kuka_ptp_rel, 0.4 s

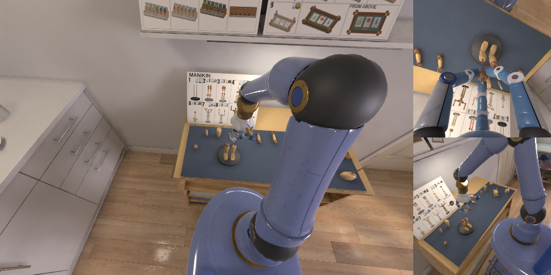R joints -5 16 4 120 -1 43 -73, 444 55 193, 3 1 -100, 13 99 1, 17, tips 0 -15 146, 15 9 146, -15 9 146. Torso joints 576. Base. Camera 12 157 789, 57 5 -82, 9 -100 0

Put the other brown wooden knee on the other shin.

PTP_REL {A1 -0.15, A2 5.30, A3 -0.12, A4 2.05, A5 -0.72, A6 -7.34, A7 0.60}
GRIP(2.2)
